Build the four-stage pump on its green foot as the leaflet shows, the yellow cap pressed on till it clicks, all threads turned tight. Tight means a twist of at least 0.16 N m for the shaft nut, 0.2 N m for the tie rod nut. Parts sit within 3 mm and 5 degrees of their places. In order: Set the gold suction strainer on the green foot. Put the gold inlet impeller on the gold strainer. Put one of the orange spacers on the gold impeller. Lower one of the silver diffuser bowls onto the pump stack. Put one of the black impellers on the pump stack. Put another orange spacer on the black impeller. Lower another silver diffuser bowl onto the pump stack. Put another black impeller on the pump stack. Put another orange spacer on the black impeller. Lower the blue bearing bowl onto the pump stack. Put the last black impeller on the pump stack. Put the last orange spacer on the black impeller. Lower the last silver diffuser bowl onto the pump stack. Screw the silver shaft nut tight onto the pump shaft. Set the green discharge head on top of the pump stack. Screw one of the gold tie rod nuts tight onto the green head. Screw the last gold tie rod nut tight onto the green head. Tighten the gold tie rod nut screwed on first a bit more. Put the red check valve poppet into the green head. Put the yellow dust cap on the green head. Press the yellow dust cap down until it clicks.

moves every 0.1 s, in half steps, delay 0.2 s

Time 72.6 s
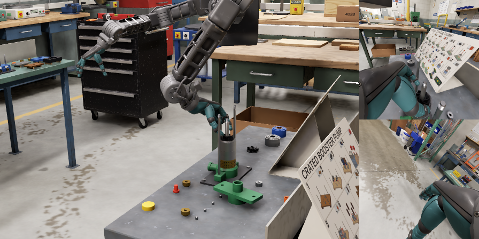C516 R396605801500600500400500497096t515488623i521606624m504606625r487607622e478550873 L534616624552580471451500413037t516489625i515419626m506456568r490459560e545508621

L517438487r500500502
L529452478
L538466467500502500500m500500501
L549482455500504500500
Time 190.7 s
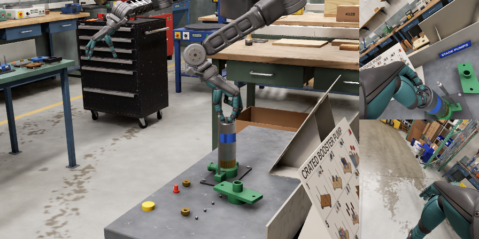C516 R409584799500600500403500477096t515488623i521606624m504606625r487607622e475529887 L535605622500600500404500527012t517467624i524441625m506439625r489457556e586513650

Lt494473489i498514495m500511495
hold
L505504507502504498500
L505504507502528498500
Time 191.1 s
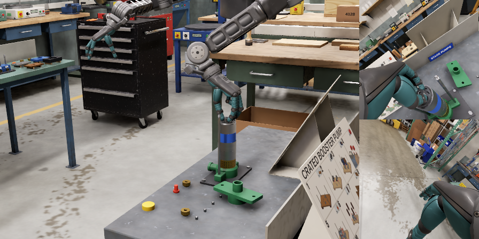C516 R409584799500600500403500477096t515488623i521606624m504606625r487607622e475529887 L536605622500600500411500545011t519467624i524441625m506440625r489457556e587508650

L505504507500554500500
L507504508502570500500t492474489
L508504510502568498500
L508504510502544498500
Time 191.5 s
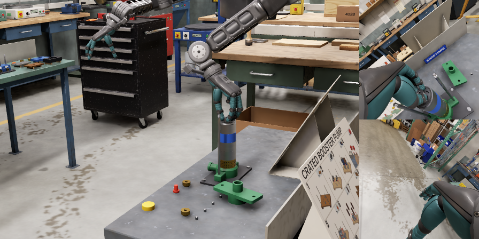C516 R409584799500600500403500477096t515488623i521606624m504606625r487607622e475529887 L535605622500600499420500560010t520466624i525443625m505439625r489457556e588504650

L508504510502518498500t488476489i497510496m500513494
hold
hold
L510502510t495484493i499506497m500511495
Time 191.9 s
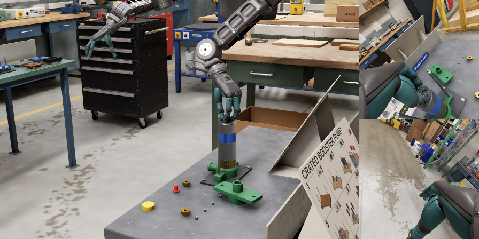C516 R409584799500600500403500477096t515488623i521606624m504606625r487607622e475529887 L535605622500600499443500582007t521463624i524445625m506438625r489457556e588496650

L510500510502498498500t496494498i500502499m500504499
L510500508502496498500t500501500i500499500m500499500
L508500508502494500500t499503500i499498500m500497500
L508500508502492500500t498505500i500496500m500495500
L507502506502482500500t495508500i500491500m500493500r500502504
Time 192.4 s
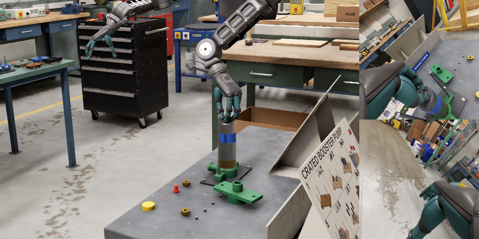C516 R409584799500600500403500477096t515488623i521606624m504606625r487607622e475529887 L535604622500600500442500581011t523466624i525442625m506437625r489457556e588496650

L503502503500450500500t493508500i499490500m500497500r501503506
L500502502500418500500t493506500m501499500r501503507
L498500502500400500500t497502500i499498500r500501506
L498500502502396500500i500501500r500500504
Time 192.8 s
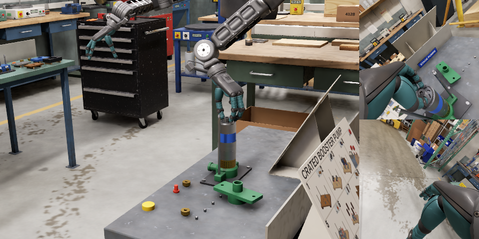C516 R410584800500600500403500477096t515488623i521606624m504606625r487607622e475529887 L536605623500600500424500565028t517474624i524431625m506431625r490459560e588499650

L500500500502396500500t500499500i500502500
L500500500500404498500r500500501
L500500500500438498500
hold
